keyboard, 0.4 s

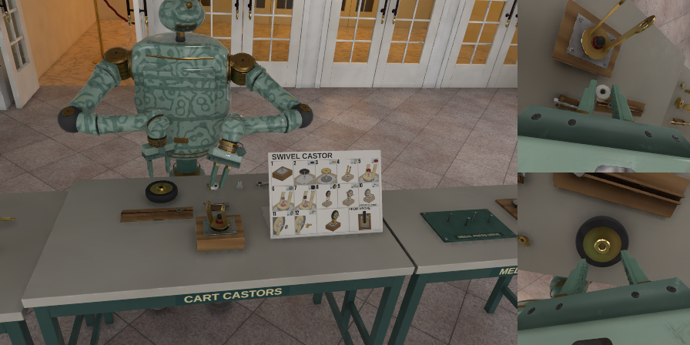R -336 787 1314, -1 100 2, -81 0 -58, 56. L -104 737 1166, -24 86 -45, -88 -39 -26, 25. Base. Camera 902, 3 50 86, 100 -6 0

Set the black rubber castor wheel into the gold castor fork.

R> f7 w1 L> d70 r2 s30 k3 e8 l21 x25
